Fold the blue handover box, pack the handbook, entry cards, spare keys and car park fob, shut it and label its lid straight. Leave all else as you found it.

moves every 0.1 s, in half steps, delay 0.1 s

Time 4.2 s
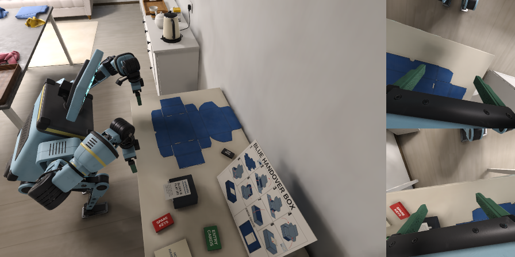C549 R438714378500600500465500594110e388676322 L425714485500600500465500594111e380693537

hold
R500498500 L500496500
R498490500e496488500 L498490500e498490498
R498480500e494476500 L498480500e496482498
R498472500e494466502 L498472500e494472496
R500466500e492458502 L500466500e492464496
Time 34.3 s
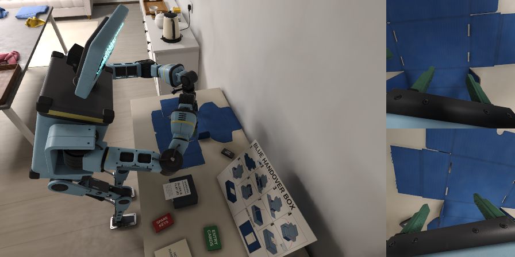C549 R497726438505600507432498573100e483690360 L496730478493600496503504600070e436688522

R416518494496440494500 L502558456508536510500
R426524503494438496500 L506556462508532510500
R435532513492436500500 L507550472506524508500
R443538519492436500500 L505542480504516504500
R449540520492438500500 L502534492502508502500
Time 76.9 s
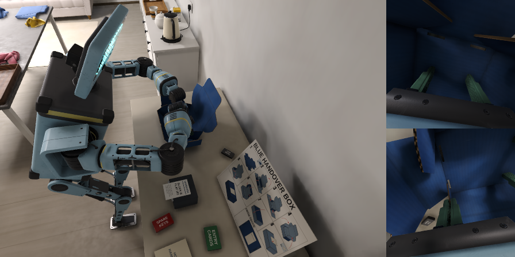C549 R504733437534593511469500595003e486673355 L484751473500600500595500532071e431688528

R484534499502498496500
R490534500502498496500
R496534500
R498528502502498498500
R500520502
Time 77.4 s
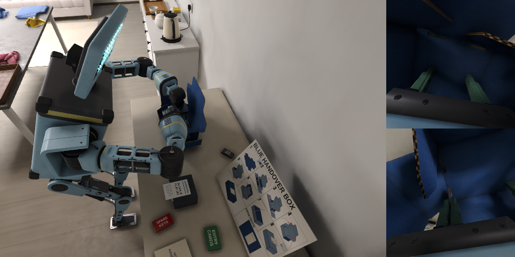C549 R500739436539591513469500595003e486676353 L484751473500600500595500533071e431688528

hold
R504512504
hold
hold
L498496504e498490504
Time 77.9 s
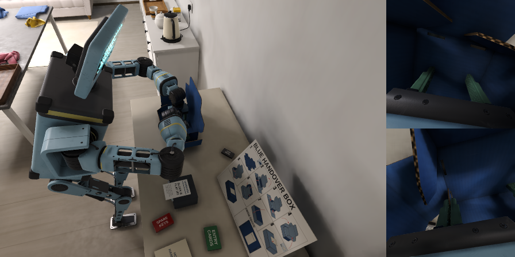C549 R500740436539591513469500595003e486677353 L484751473500600500595500533071e431688528

L496478506e498480508
L492444508
L485420513500500500506
L477412523
L470416535
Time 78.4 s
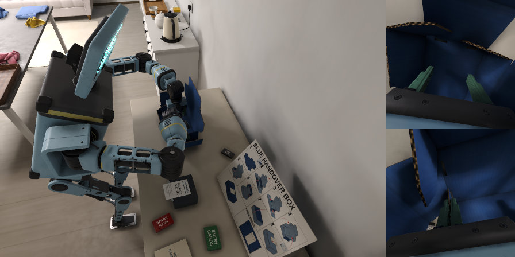C549 R501740436539591513468500595003e486677353 L481738476500600500594500533077e429683532

L466424546
L466438552500500500505
L477472555e460478538
L488504553
L495512532
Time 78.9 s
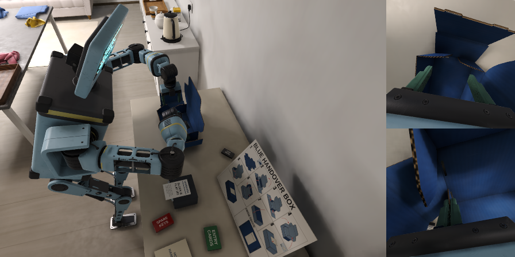C549 R501740436539591513468500595002e486677353 L473723487501600500594499533082e419674542

L500506510
hold
hold
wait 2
L500506500
L498510500
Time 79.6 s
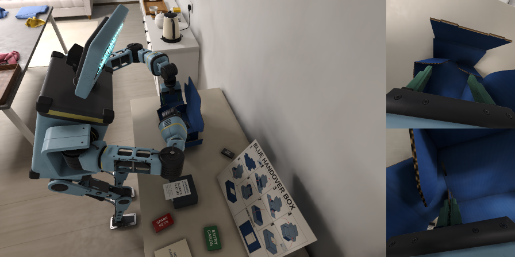C549 R501740436539591513468500595002e486677353 L473724491500600500594500533082e417674544

L498518500
L498526500500500500490
L500526500
L504520500500498500488
L508514500500496500500
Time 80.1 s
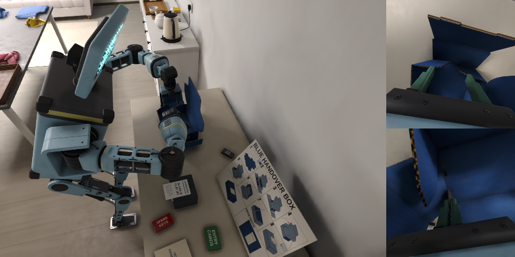C549 R501740436539591513468500595002e486677353 L472729491500600500594499533072e416677544

L510512498500494500492
L512514497500492500500
L512514497500492500490
L510518498500492500500
L508518498500492500484
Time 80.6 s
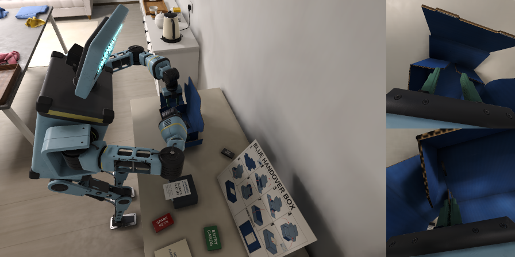C549 R501740436539591513468500595002e486677353 L475731491500600501592500538044e418678543

L506520498
L506518498498496500500
L502516498498496500500
L498516498
L498516498
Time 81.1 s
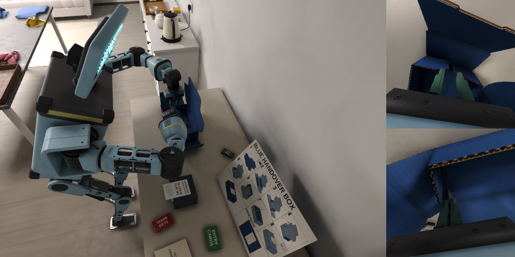C549 R501740436539591513468500595002e486677353 L477734491500600500591500542027e419679542

hold
hold
R500506500500500502490
R500504500
R500500500498500502527
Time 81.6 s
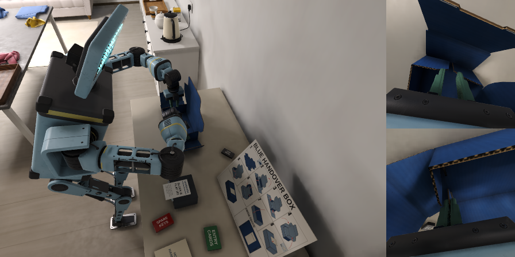C549 R501740436539591513468500595002e486677353 L477734491501600500590499543027e419679542

R500494500
R500486500500500502500
R500478500500500504500e502480498
R498472498498500506500
R493450488497500514500
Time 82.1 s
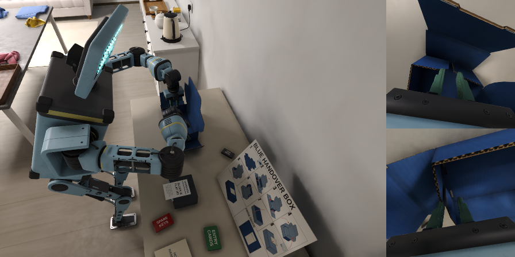C549 R500738436537592513468500595029e486675353 L477734491501600500590499543027e419679542

R489432472495500522500
R492432446497498530500
R496444422500498538500
R502454408502498538500e484484413
R504466406508498536526e476492405
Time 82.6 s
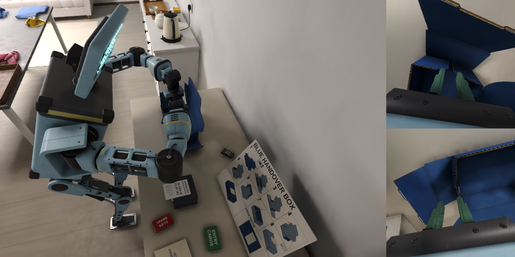C549 R498723427519598511467496594029e486668342 L477734491501600500590499543027e419679542

R508484408519498531500 L496516498500500502500
R512504409529498525500
R510526419535500518500
R509540434535500512500
R504550454530500509500
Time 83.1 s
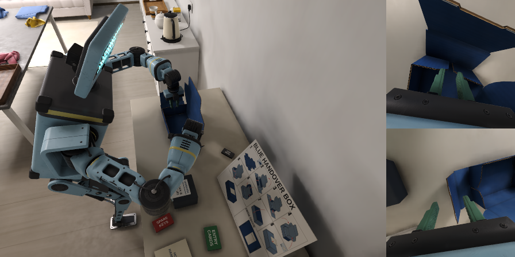C549 R501720400490595531470468590055e475672313 L477734491501600501590499543027e419679542

R499556474524500507500 L496516500
R492556500514500505500
R489548523e502516506
R490528537502500502500
R488508543504500502500
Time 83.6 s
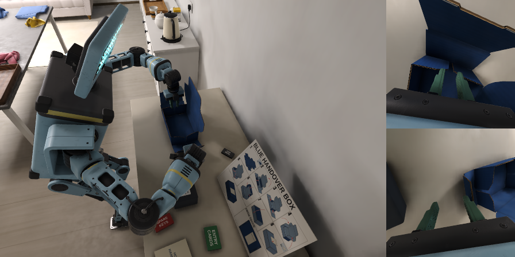C549 R500732395484587547472450582055e468680304 L477734491501600501590499543027e419679542

R488492543506500502500
R486482545508500502500
R486480547510500504500
R484484549514500505500
R484490549516500505500
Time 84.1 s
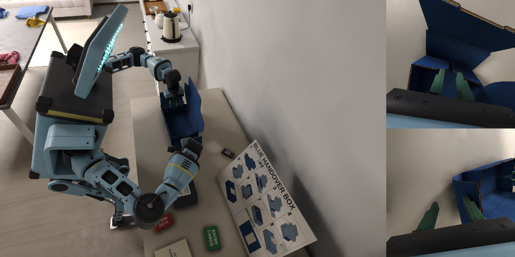C549 R496731407482583553473444578055e471682309 L477734491501600500590499543027e419679542

R484492551518500505500
R484498551518500507500e507514516
R484502551518500507500
R486502551514500503500
R486504549508500502500
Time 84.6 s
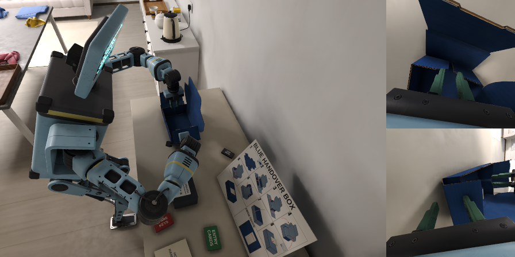C549 R491729421478572566477430568055e473686314 L477734491501600501590499543027e419679542

R486504549498498502500
R486506545490498500500
R488508539482498499500
R489514531474498499503
R493516522468496499500
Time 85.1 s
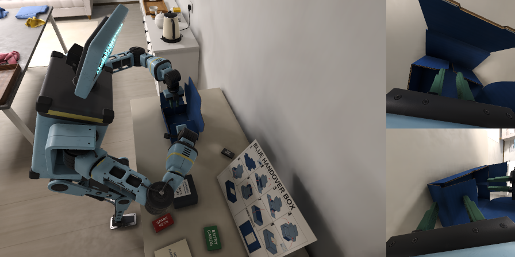C549 R487730433476574563477433570056e478688324 L477734491501600501590499543027e419679542

R495518514466496498500e527468563
R498520510464496498500
R500524506462496500494
R500526502462494502500
R500528500464494502487
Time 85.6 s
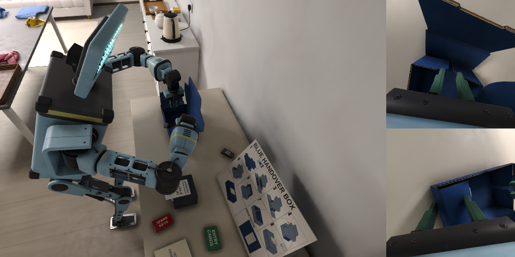C549 R486734436476589539474455585059e484681341 L477734491501600501590499543027e419679542

R502526496464496504500
R502526496464494504484
R506526490464494506500
R504524492470494507490
R503526486476496511482
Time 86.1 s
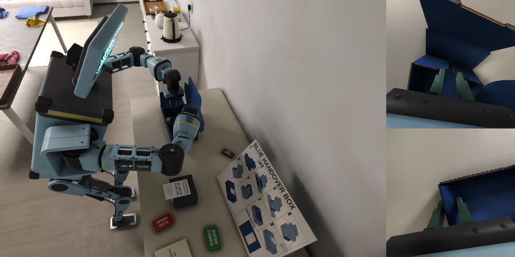C549 R486740434473596505470487594027e486678359 L477734491501600501590499543027e419679542

R499526486485498513500
R498522492492500510500
hold
hold
hold
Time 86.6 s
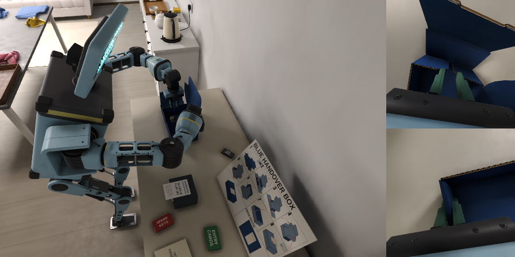C549 R487743432465593489468500595010e485679366 L477734491501600500590499543027e419679542

hold
R500514494
R500516494498498502500e500500500
R500518494
R502518494
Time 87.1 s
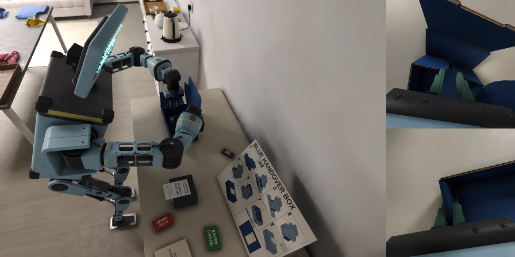C549 R487744432465593488468500595009e485679366 L477734491501600500590499543027e419679542

R502522494
R502524494
R502526494
R502528494498500502507
hold
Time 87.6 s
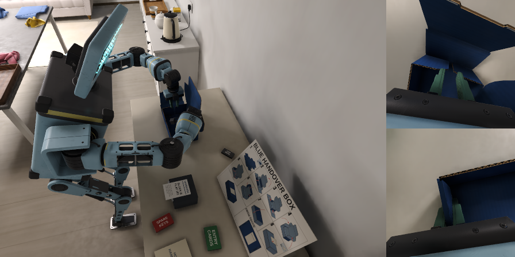C549 R487746432466593488468500595009e485680366 L477734491501600501590498543027e419679542

R500524494
R498522494498500506500
hold
R496522494
R496524494
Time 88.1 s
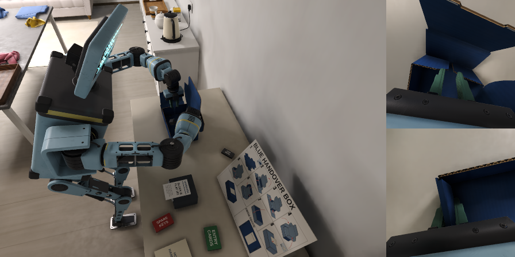C549 R487747432468594489467500595016e485680366 L477734491501600501590499543027e419679542

hold
R496526494
hold
hold
L496500500
R494520492495502512493 L496484500500498502504
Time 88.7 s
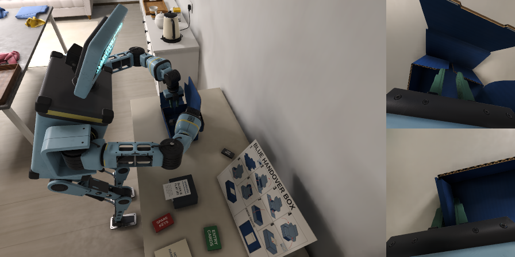C549 R487748432470595490467500595016e485680365 L477733491501600501590499543027e419679542

R494516492 L492468508500484502500
R494514492 L489454521498466502500
R496512492497500512497 L483454529498450500500e475474521
R496510494 L479464533498438500500
L479472531496432502500
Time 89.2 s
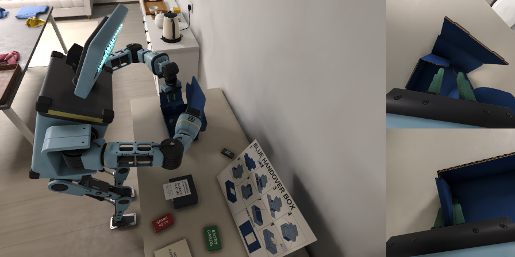C549 R487748432469594490467500594009e485680365 L474725494500600500578500562031e416675545

L483478527494432502500
L485482523494434502500
L487484521494434502500
L489484521492432502500e473490515
L489484521492432502500e469490517
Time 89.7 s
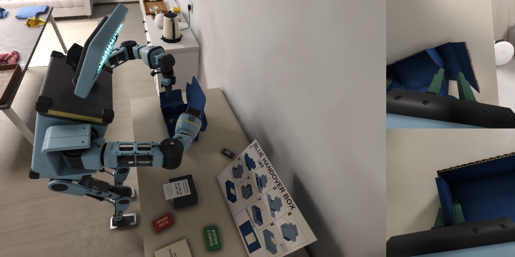C549 R487747432468594489467500594009e485680365 L468718502501600495519505598031e408673550

L487486523490438502500e465494518
L483490529486444501525e451498522
L478496545478458499500e425500529
L473506559468476495500
L469518565461490490500
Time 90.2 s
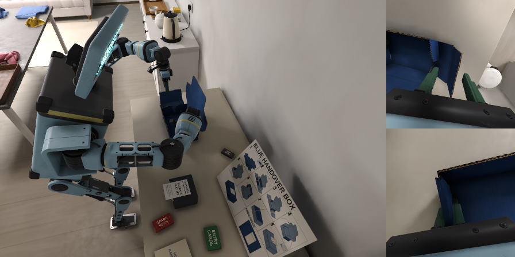C549 R487747432468594489467500594009e485680365 L464715509505599484472517595055e395672555

L469530562463498488500
L476542545469500489500
L483552525476500493500
L494556500484500495500
L503552482492500496500
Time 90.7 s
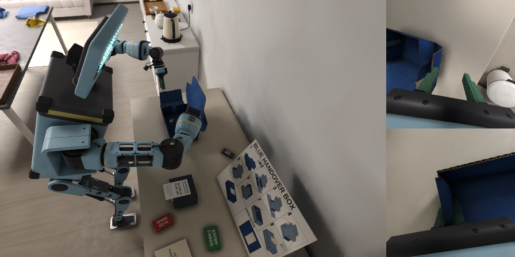C549 R487747432468594489467500594009e485680365 L456725523515588454471548583056e372674559

L511536467496500498500
L514516459494500498500
L516502455490500498500
L516494453488500497500
L516494451484500495500
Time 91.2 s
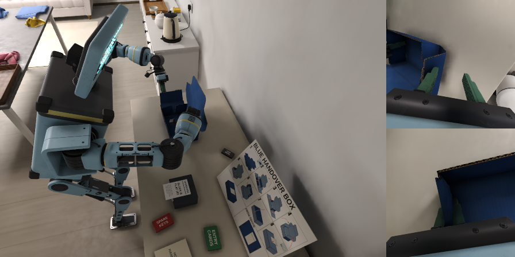C549 R487747432468594489467500594009e485680365 L459731513518583448473555579056e374677559

L516498449482500495500e514506497
L518500451482500495500
L518502451482500495500
L518504451484500495500
L518504451488500495500
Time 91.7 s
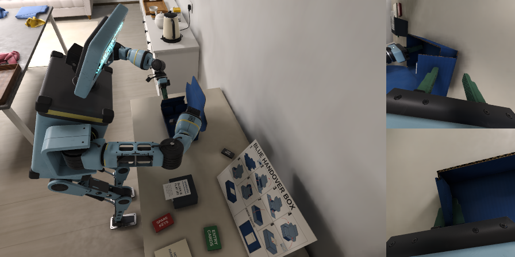C549 R487747432469594489467500594009e485680365 L463730499522573435476569568056e378680558

L516504451494500498500
L516504453502502502500
L514508459510502508500
L512510465517502511503
L509514472523502515500e557494485
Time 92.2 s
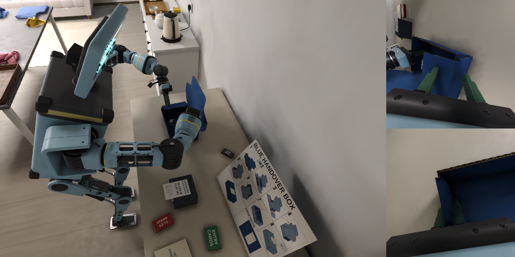C549 R487747432469594489467500594009e485680365 L467731488521572434476569568056e386684556

L507516480527504517500
L503520486529504519500
L504522492529504521500
L502526496529504523500
L502526498529506523494
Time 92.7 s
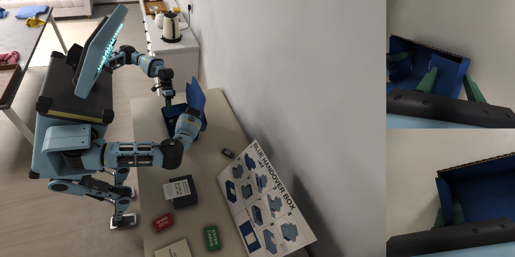C549 R487747432469594489467500594009e485680365 L469736483504589455468544584059e401682552

L502526502529506525500
L500526506529504525490
L498524510527504523490
L497522512525506523490
L495520516519506525466e539494470
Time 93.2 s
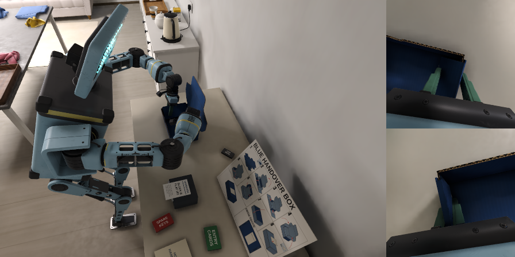C549 R487747432469594489467500594009e485680365 L468742485481596479466513593037e417682543

L493520516513504523500
L496518508505502514500
L498514500500500506500
hold
hold
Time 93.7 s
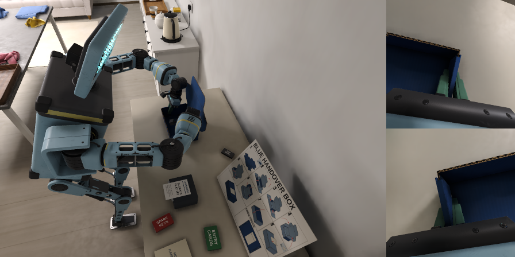C549 R487748432469595490467500594009e485680365 L467743487467594488467501594011e423681538

L500512498498500498497
L500512498498500500500
L498514500500500504500
L496518502498500506500
L496522502
